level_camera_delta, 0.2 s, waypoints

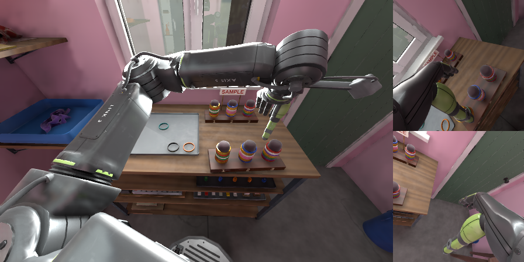R 519 157 163, 0 100 0, 39 0 92, 96, tips 15 -12 123, 21 106 124, 4 106 125, -13 107 122, -28 104 102. L 216 256 306, 0 100 0, -45 0 -89, 96, tips 15 12 123, 21 -105 124, 3 -107 125, -12 -107 121, -28 -104 102. Base. Head 23 43. Camera 511, 0 68 73, 100 0 0

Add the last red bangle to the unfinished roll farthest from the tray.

R500500500 L472492488499500501500t500500501i500500500m500501499r500501500l500500500 B500500500
